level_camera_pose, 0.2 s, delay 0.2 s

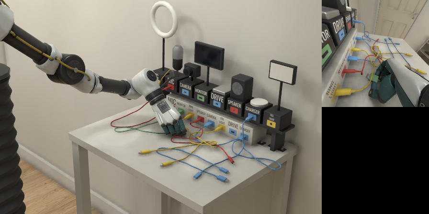R 77 813 1600, 38 91 15, 38 0 -93, 9, tips 18 29 106, 18 62 108, 6 43 74, -10 40 66, -22 39 60. Base. Camera 809, 0 41 91, 100 -1 0
R519703650538591515538500407009t500500500i500500500m500500500r500500500l500500500 B500500500

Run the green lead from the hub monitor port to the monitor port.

R519703650538591515538500407000t502525486i505477484m500500496r500500496l501500497
